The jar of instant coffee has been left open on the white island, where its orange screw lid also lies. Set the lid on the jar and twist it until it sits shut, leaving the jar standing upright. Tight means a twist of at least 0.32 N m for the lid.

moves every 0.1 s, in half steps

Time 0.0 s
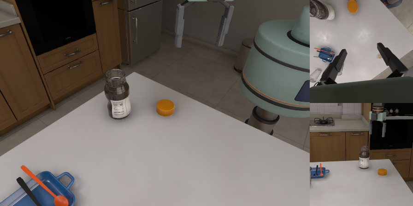C541 R524550358500600500599500515080e597446399

hold
R498508508500498500500
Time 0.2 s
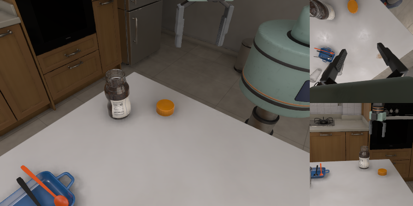C541 R524550358500600500599500515080e597446399

R494524518500494500500
R489546534500486500500
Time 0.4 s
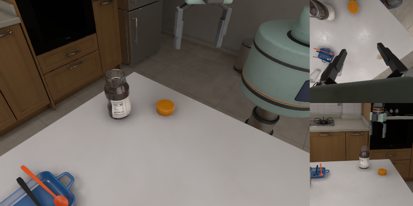C541 R524552359500600500599500517080e597446399

R483566550500480500500
R479582562500476500500
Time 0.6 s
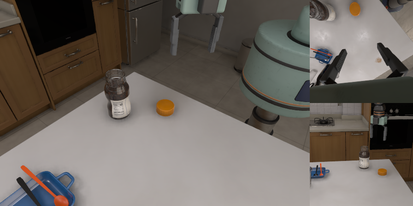C541 R522558364500600500597500523080e594447400

R477590570500474500500
R477594572500472500500
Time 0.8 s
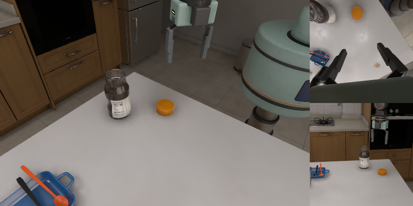C541 R520567370500600500595500531080e590449401

R477596572500472500500
R477598572500472500500
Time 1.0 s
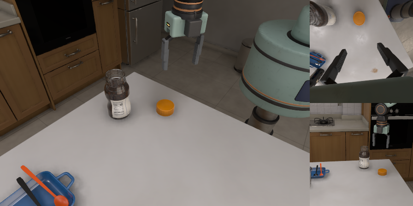C541 R518575377500600500592500539080e585452403

R477598570500474500500
R479602564500476500500
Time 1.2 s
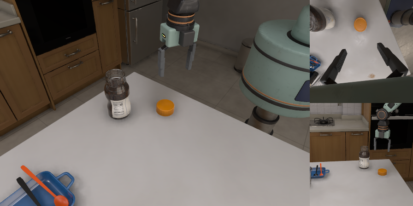C541 R516584383500600500588499547080e579456405

R481604560500478502500
R485606548498482502500
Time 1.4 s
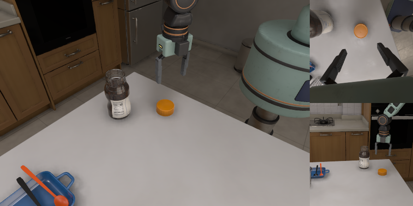C541 R514594388500600500585500553080e574460406

R489602536498486500500
R494588520500492500500
